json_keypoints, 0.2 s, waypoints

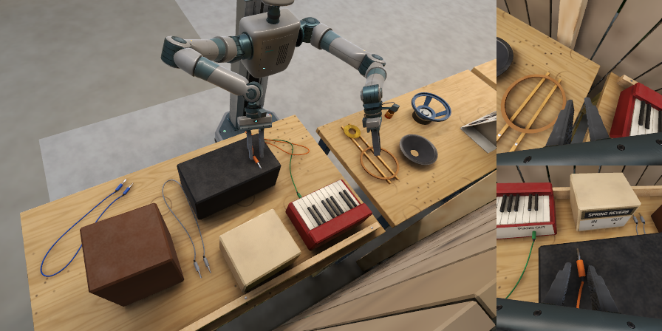R 671 -412 193, 56 -15 -82, -26 -96 0, 34. L 866 95 181, 61 6 -79, 51 -79 34, 22. Base. Camera 1221 -817 1168, -45 30 -84, 46 89 8
{"right": {"points": [604.6, -393.6, 290.6, 678.5, -385.7, 192.6, 664.4, -437.4, 192.4]}, "left": {"points": [792.9, 87.1, 275.9, 877.3, 77.7, 188.4, 855.5, 111.3, 174.1]}, "base": [0.0, 0.0, 0.000]}

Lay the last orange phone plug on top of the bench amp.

{"right": {"points": [603.5, -393.8, 296.3, 677.3, -385.8, 198.4, 663.2, -437.6, 198.2]}, "left": {"points": [793.1, 87.4, 275.9, 877.3, 78.0, 188.4, 855.6, 111.5, 174.1]}, "base": [0.0, -0.2, 0.000]}
